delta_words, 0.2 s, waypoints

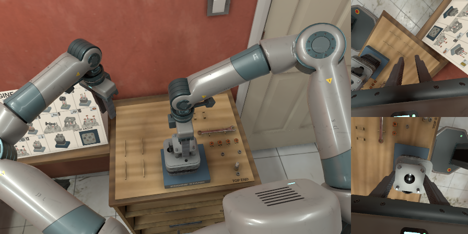R -4 806 472, 0 100 0, 13 0 -99, 78. L -267 733 561, 0 100 0, -81 0 59, 32. Base. Camera 1017, -3 81 59, 100 4 0

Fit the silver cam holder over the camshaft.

R down 1 near 1 tipaway 0 open 22 L right 0 B500500500
